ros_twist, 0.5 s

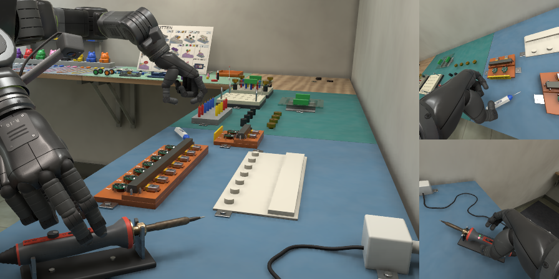R 484 -283 846, 33 26 -91, 63 -78 0, 45, tips 15 16 124, 24 77 125, 6 77 125, -10 40 66, -22 39 59. L 406 375 862, 6 -10 -99, -85 -53 0, 18, tips 17 -24 107, 17 -70 108, 7 -44 74, -10 -40 66, -21 -39 59. Base. Camera 726 -719 1066, -22 94 -25, 97 23 3

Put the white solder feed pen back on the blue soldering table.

right_twist: {linear: {x: -0.006, y: -0.005, z: 0.131}, angular: {x: 0.00, y: 0.00, z: 0.00}}
right_gripper: {position: 0.045}
right_thumb: {thumb_x: 0.000, thumb_y: 0.000, thumb_z: 0.000}
right_index: {index_x: 0.000, index_y: 0.000, index_z: 0.000}
right_middle: {middle_x: 0.000, middle_y: 0.000, middle_z: 0.000}
right_ring: {ring_x: 0.000, ring_y: 0.000, ring_z: 0.000}
right_little: {little_x: 0.000, little_y: 0.000, little_z: 0.000}
left_twist: {linear: {x: 0.000, y: 0.000, z: 0.000}, angular: {x: 0.00, y: 0.00, z: 0.00}}
left_gripper: {position: 0.018}
left_thumb: {thumb_x: 0.000, thumb_y: 0.000, thumb_z: 0.000}
left_index: {index_x: 0.000, index_y: 0.000, index_z: 0.000}
left_middle: {middle_x: 0.000, middle_y: 0.000, middle_z: 0.000}
left_ring: {ring_x: 0.000, ring_y: 0.000, ring_z: 0.000}
left_little: {little_x: 0.000, little_y: 0.000, little_z: 0.000}
cmd_vel: {linear: {x: 0.000, y: 0.000}, angular: {z: 0.000}}
